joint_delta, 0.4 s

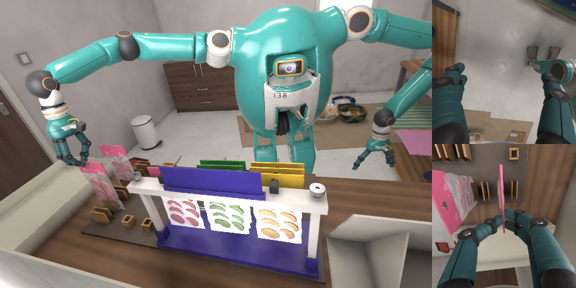R joints 55 104 -60 64 110 -77 -8, 371 -703 982, 8 -3 -100, 96 -27 8, 0, tips 0 -9 145, 12 7 147, -12 7 146. L joints 26 75 -91 116 -161 42 -6, 117 363 588, 0 0 -100, -1 -100 0, 126, tips 0 75 145, 12 -74 147, -12 -74 147. Torso joints 472. Base. Camera 909 -218 1298, -85 -10 -52, -1 98 -18

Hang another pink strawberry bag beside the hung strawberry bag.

R551504539479464409505500t500511495i500492496m500494497 B500500500
